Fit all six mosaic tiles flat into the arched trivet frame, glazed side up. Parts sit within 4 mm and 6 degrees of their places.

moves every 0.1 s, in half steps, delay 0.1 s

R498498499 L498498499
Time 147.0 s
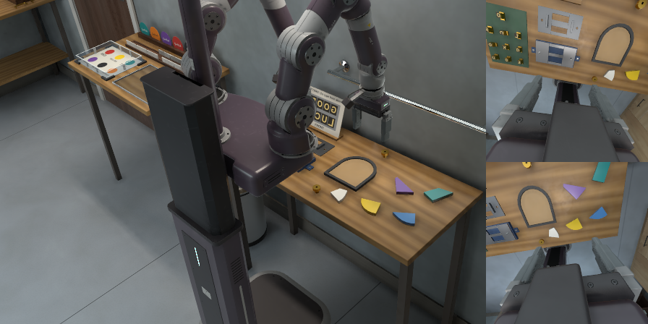C537 R567741590500600500566500425094e542620572 L516742645501600500566500425094e486623634

B497502494
B490506479
B481511462
B475514450
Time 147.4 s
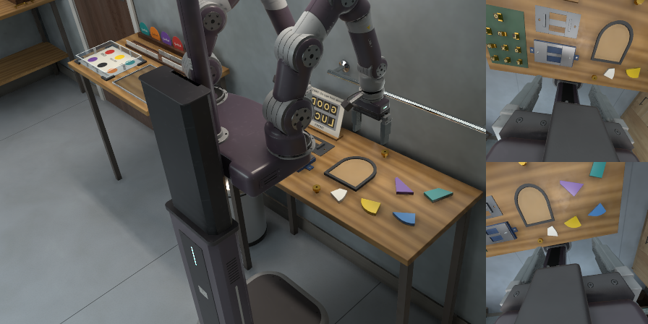C537 R567741587499600500564500423094e540620569 L516743644500600500564500423094e486623633

B473515446
B475514450
B482511463
B491506481
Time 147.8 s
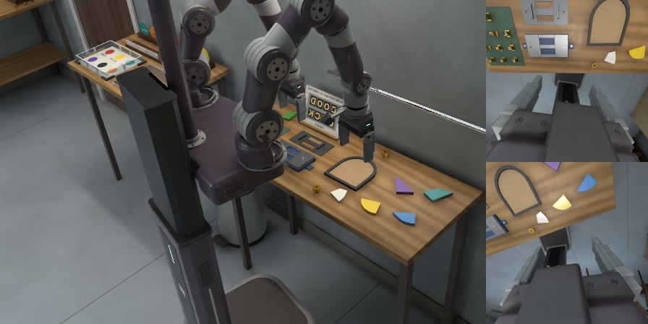C537 R551740566500600500550500413094e526620555 L512742631501600500550500414094e482623627

hold
hold
hold
hold
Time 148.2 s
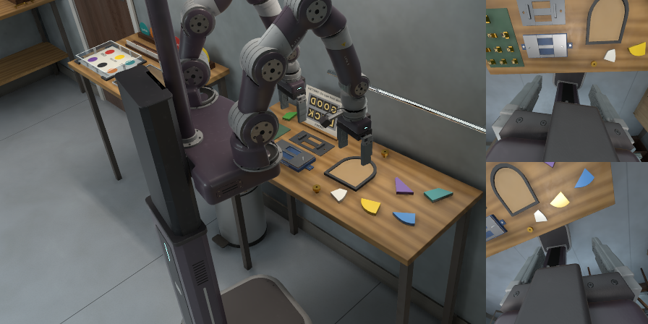C537 R551741565500600500548500412094e523620553 L513742631501600500549500413094e481623626

hold
hold
hold
hold
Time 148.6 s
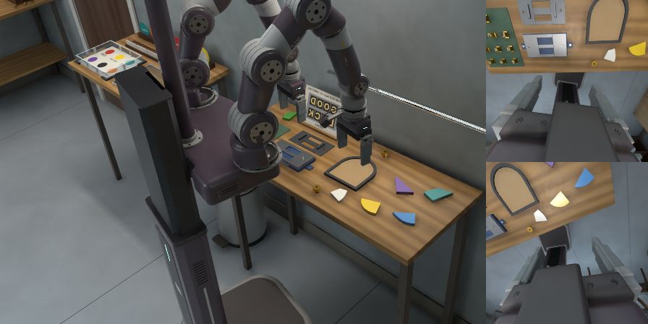C537 R551741565500600500548500412094e523620553 L512742630501600500549500413094e481623626

hold
hold
R496502499 L496502499
R496514499e500516500 L498514499e500516500
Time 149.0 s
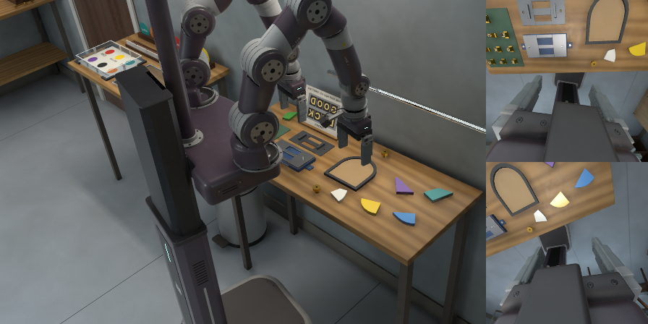C537 R551741565500600500548500412094e523620553 L513742630501600500549500413094e481623626

R498528499e498530499 L498528499e498530499
R500538500e500540500 L498538499e500540500
R500546500e506546502 L498548499e506546502
R497550501e507548504 L497550501e508548502
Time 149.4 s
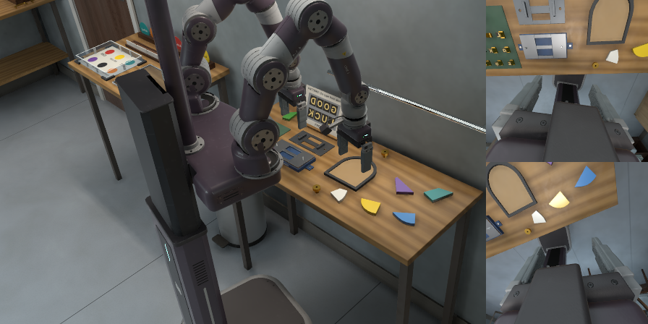C537 R551748565500600500548500412094e523626553 L513750630501600500549500413094e482629626

R497542501e502542501 L497542501e502542501
R496538499e498540499 L498538499e498540499
R496540499e500542500 L496540499e500542500
R498538499e500542500 L496540499e500542500
